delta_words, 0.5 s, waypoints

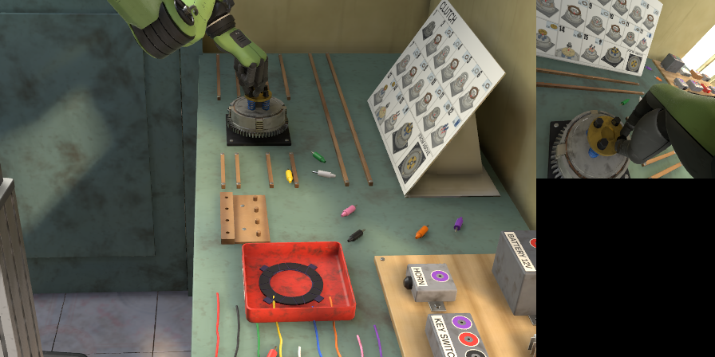R -14 707 1499, 6 100 2, 82 -3 -57, 0, tips 16 37 123, 16 57 125, 6 45 63, -10 43 55. Base. Camera 814, 2 53 85, 100 -3 0

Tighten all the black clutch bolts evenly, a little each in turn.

R left 2 down 1 near 1 tipaway 11 cw 36 tipright 10t502512496i502487495m500500501r500499501 B500500500
